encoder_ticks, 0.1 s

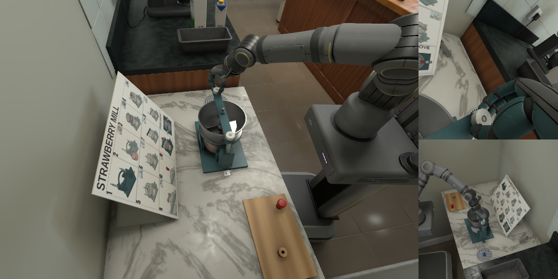R joints -47 45 -70 106 34 30 23, 527 -125 192, 0 2 -100, 59 -81 -2, 19, tips 14 22 104, 21 53 105, 6 55 105. Torso joints 576. Base. Camera 566 455 666, -2 -60 -80, -100 0 3
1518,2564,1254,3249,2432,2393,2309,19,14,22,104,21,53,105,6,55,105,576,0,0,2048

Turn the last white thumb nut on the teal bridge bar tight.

1502,2769,1152,3110,2427,2656,2667,4,15,41,98,18,42,101,5,42,100,576,0,0,2048
